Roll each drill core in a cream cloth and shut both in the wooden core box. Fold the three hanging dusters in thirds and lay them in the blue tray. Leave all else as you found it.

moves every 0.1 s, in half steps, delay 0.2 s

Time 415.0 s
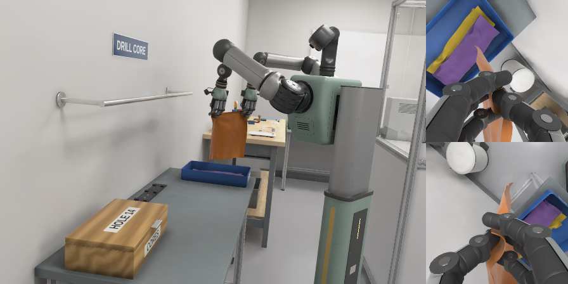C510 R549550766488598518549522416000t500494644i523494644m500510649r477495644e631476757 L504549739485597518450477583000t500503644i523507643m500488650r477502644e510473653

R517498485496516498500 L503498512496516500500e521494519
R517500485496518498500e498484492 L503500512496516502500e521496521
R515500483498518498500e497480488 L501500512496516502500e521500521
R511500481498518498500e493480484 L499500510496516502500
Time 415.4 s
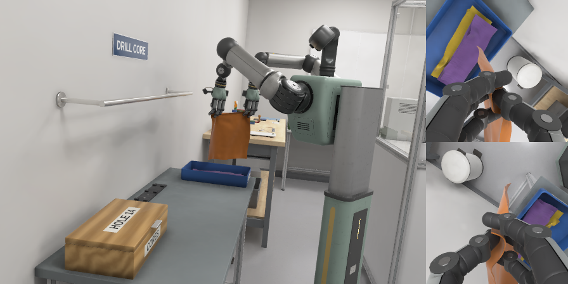C510 R553550763492598517539519410000t500494644i523494644m500510650r477495644e631474756 L505549742487598516460480590000t500503644i523507643m500488650r477502644e514471656

R503500478496518498500e485480479 L497500510496518500500
R495500478496518498500e477478477 L493498510498518502500
R492500475498520496500e470480472 L489500509498518502500
R490500473498520496500e468482470 L487500509498518502500
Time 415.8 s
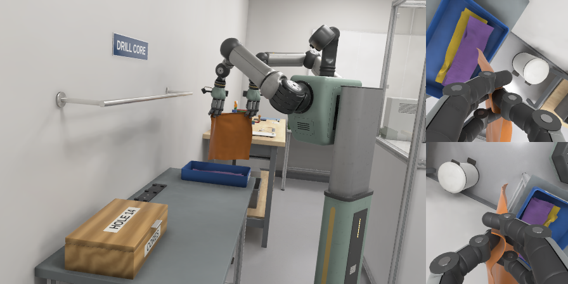C510 R554551759496599516526517405000t500494644i523494644m500510650r477495644e631469753 L504549745488598514473483595000t500503644i523507643m500488650r477502644e517471659

R490500475496518496500e468484470 L488502507496518502500
R490498475496518498500e470484470 L488500507498518502500
R490500475498520498500e470486470 L489500509498518502500
R490500475498518496500e468488470 L489500509498518502500
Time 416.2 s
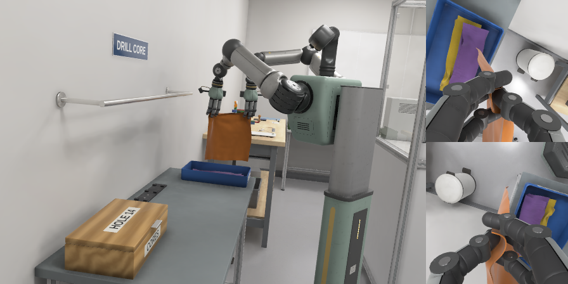C510 R552551754502599514512514402000t500495644i523494644m500510650r477495644e625464747 L501550747489598514486485598000t500503644i523507643m500488650r477502644e520471663

R490500475496518496500e468490468 L488500507498518502500
R490500475496518498500e472492470 L488500507498518502500
R490500475498518498500e471498476 L487500509498518502500
R489500477498518498500e471498476 L489500509498518504500
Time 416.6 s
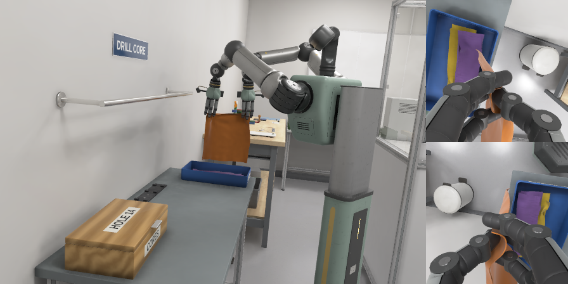C510 R549551749506599512499512401000t500495644i523494644m500510650r477495644e619461740 L498550750490599513500487599000t500503644i523507643m500488650r477502644e522472666

R491502477496516498500e473498476 L490500505498516504500
R490500473496514498500 L488500503498516502500
R486498471494512500500 L484500495494514502500
R484500471492508502500 L483502487492510502500
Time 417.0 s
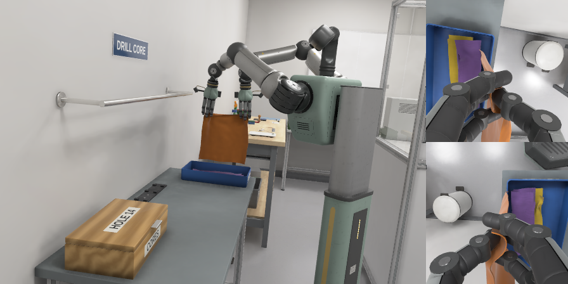C510 R547552744510599509486510401000t500495644i523494644m500510650r477495644e615459735 L495550752489599513513489599000t500503644i523507643m500488650r477502644e525474669

R484502471492508502500 L483502483492508500500
R486504471494508502500 L483504479490508499500e511524521
R488508475494504502500 L487510479490506499500
R491512481494502502500 L491516481492502500500
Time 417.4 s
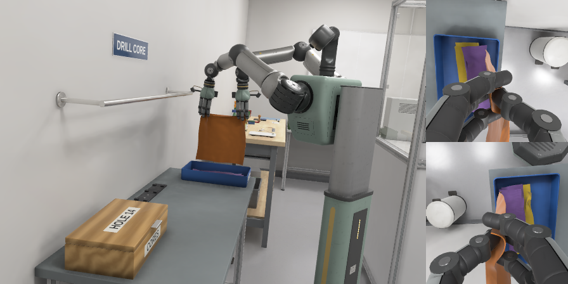C510 R543552738510599503479505402000t500495644i523494644m500510650r477495644e611461733 L491551750490599508521495598000t500503644i523507643m500488650r477502644e528476672

R499520490494500502500 L495522486494498500500
R502526496494498502500 L501526488494496498500
R504528500494496502500 L503528490494494498500
R504528500494496502500 L503524490494494500500
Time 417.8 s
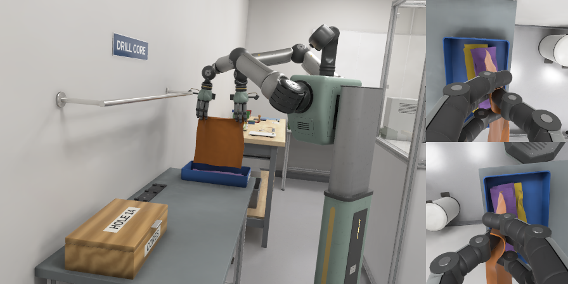C510 R541556735509600498478500402000t500495644i523494644m500510650r477495644e609464735 L489555747491600502522500598000t500503644i523507643m500488650r477502644e529479674

R504516498 L502516492
R502504498
L502498494500500500500
R502498496
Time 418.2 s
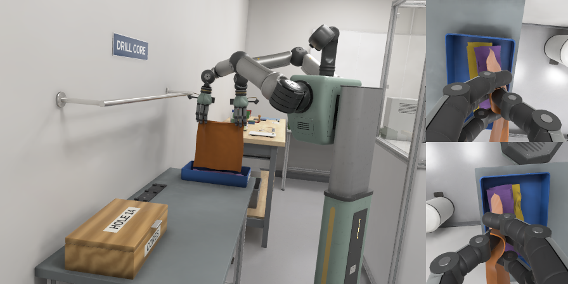C510 R541561735508600495480497402000t500495644i523494644m500510650r477495644e610467738 L489560746492600498519503598000t500503644i523507643m500488650r477502644e529483677

hold
hold
hold
R502500500 L502500496
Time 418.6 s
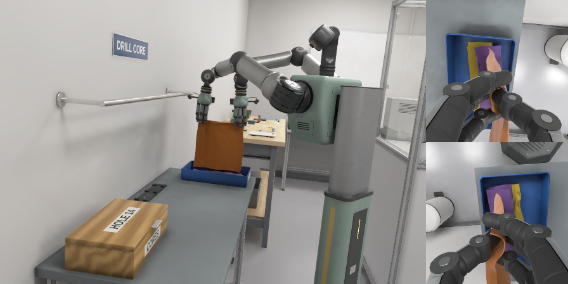C510 R541561735508600495480497402000t500495644i523494644m500510650r477495644e610467738 L489559746492600498519503598000t500503644i523507643m500488650r477502644e530483677

R502500500 L502502494
hold
hold
L504498496
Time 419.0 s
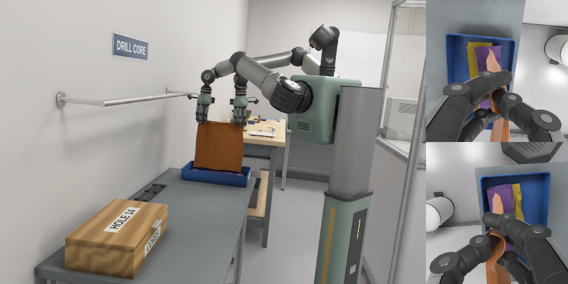C510 R541561735508600495480497402000t500495644i523494644m500510650r477495644e610468738 L489560746492600498519503598000t500503644i523507643m500488650r477502644e529483677

hold
hold
hold
hold
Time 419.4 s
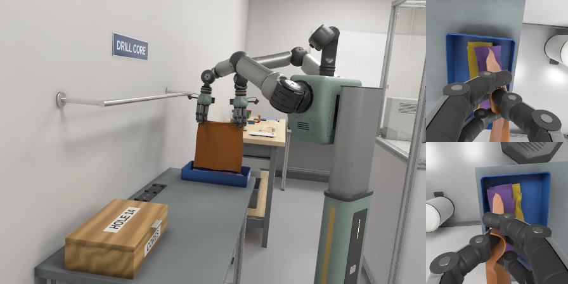C510 R541561735508600495480497402000t500495644i523494644m500510650r477495644e609468738 L489560746492600498519503598000t500503644i523507643m500488650r477502644e529483677

hold
hold
hold
hold
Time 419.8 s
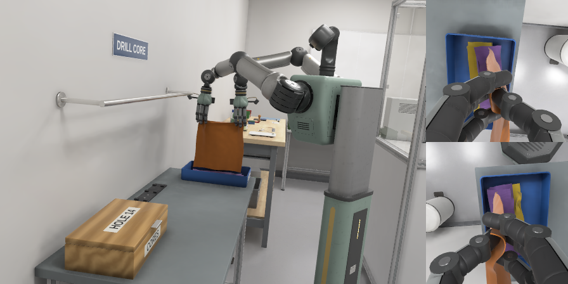C510 R541561735508600495480497402000t500495644i523494644m500510650r477495644e610468738 L489560746492600498519503598000t500503644i523507643m500488650r477502644e529483677

hold
hold
hold
hold
R504498506502496500500 L504498500502498502500
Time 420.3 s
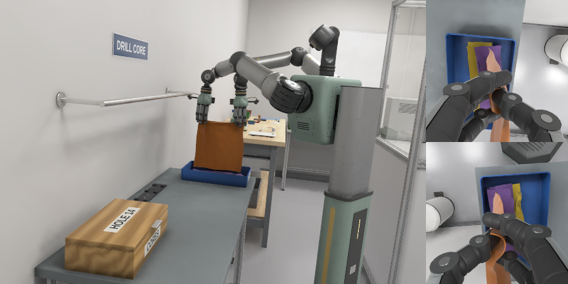C510 R541561735508600495480497402000t500495644i523494644m500510650r477495644e610468738 L489560746492600498519503598000t500503644i523507643m500488650r477502644e529483677

R503500516504494500500 L504498504504496502500
R503502520504494500500 L504498506504494500500
R505504522504494500500 L503502508504494500500
R505506520504494500500 L504506506506494500500
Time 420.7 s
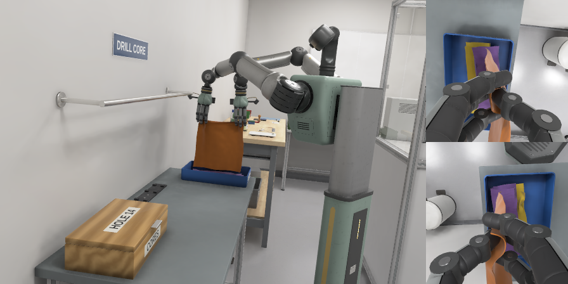C510 R541561738508600497483499401000t500495644i523494644m500510650r477495644e609467738 L489560747491600500517502599000t500503644i523507643m500488650r477502644e529483676

R505510516504494500500 L504508502506494500500
R502510504502494500500 L502508494502496500500
R502510494498496500500 L503510488496496500500
R501508488496500500500 L501508482494498498500
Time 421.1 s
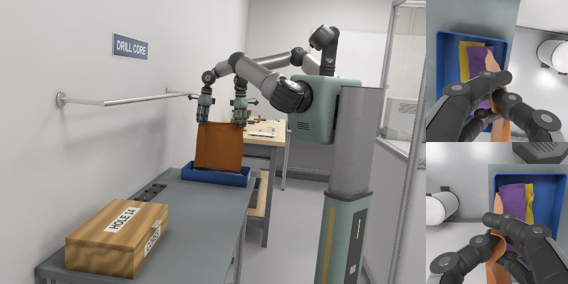C510 R541563742508600500488501401000t500495644i523494644m500510650r477495644e609468738 L489561749492600503513498599000t500503644i523507643m500488650r477502644e528484676

R501508482496500502500 L501508478496500498500
R499506476496500502500 L498508474496500500500
R500506474496500500500 L500506472496498500500
R500506472494500500500 L500504470496498500500
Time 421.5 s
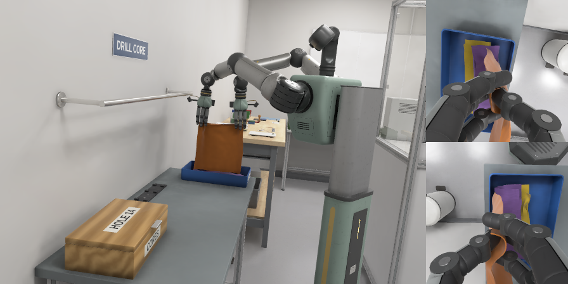C510 R541565740508600497489498401000t500495644i523494644m500510650r477495644e609469739 L489563746493600499512502599000t500503644i523507643m500488650r477502644e527484676

R500506472e494506498 L500504470496500500500
R500506474496500502500e494506498 L500508472494500500500
R500508474496502502500e494510502 L500510472494500502500
R499512476e490512501 L502514472
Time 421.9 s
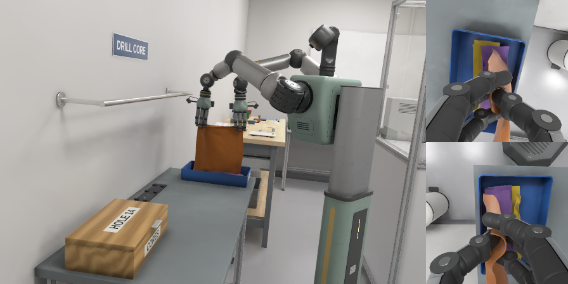C510 R541567734508600494489495401000t500495644i523494644m500510650r477495644e609470740 L488565740493600496511505599000t500503644i523507643m500488650r477502644e524482673

R499516476498500500500 L500516472500500500500
R498520472 L498518472
R498522472 L498520472
R500520474 L500520474
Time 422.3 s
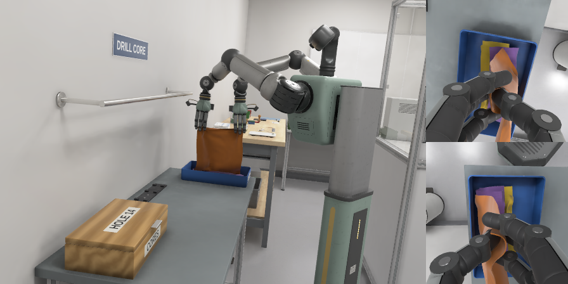C510 R540570729508599492488493401000t500495644i523494644m500510650r477495644e608472740 L487568734492600494511507599000t500503644i523507643m500488650r477502644e520481669

R501520478 L502520474
R501520478 L501518476
R501518480 L501516480
R501512484 L501512484
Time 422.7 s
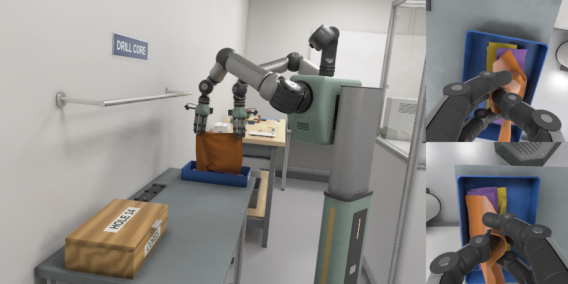C510 R539575723508599492488493401000t500495644i523494644m500510650r477495644e605475740 L487573729492600494511507599000t500503644i523507643m500488650r477502644e514481664

R501508490 L503510488
R502504494
R502500498 L502500496
hold
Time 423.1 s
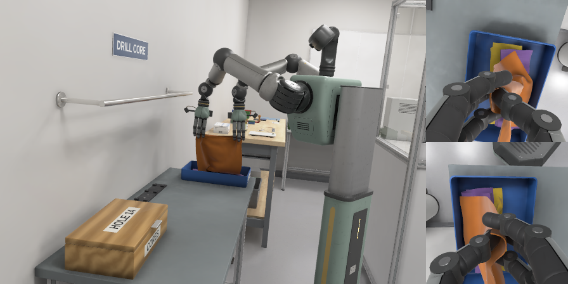C510 R539578720508599492488493401000t500495644i523494644m500510650r477495644e604477740 L487576726492600494511507599000t500503644i523507643m500488650r477502644e511482661

hold
hold
hold
L504496500
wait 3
